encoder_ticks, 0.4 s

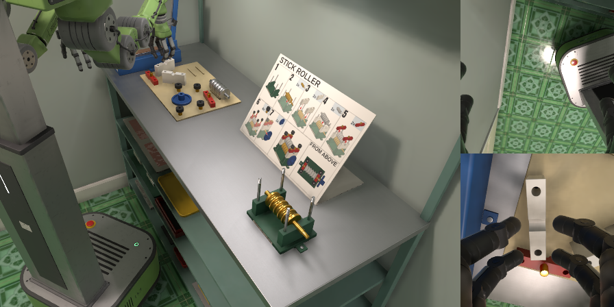R joints -19 46 29 27 135 127 -102, 648 -3 89, 0 0 -100, -24 -97 0, 29, tips 18 -22 147, 18 22 147, -18 22 147, -18 -22 146. L joints 10 -39 96 61 73 -162 130, 418 258 108, 0 0 -100, -38 -92 0, 126, tips 18 74 147, 18 -74 147, -18 -74 147, -18 74 147. Torso joints 655. Base. Camera -615 -918 809, 70 33 -63, 43 -90 2
1834,2566,2383,2354,3585,3494,883,29,18,-22,147,18,22,147,-18,22,147,-18,-22,146,2163,1601,3146,2737,2875,202,3528,126,18,74,147,18,-74,147,-18,-74,147,-18,74,147,655,0,0,2048

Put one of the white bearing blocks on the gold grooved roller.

1834,2559,2338,2371,3619,3438,918,29,18,-22,147,18,23,147,-18,22,147,-18,-23,147,2163,1601,3146,2737,2875,202,3528,126,18,74,147,18,-74,147,-18,-74,147,-18,74,147,655,0,0,2048
